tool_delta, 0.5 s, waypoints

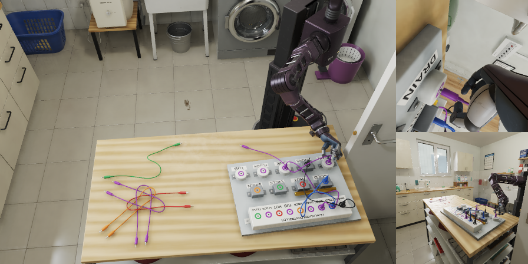R 552 1351 873, -23 35 -91, 96 -5 -27, 8, tips 15 24 90, 15 54 91, 6 37 55, -9 35 48, -19 35 44. Base. Camera 1427, -2 79 61, 100 3 0

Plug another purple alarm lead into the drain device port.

R498500500500500500499t500503500i500498500m500500507r500499507l501498505 B500500500
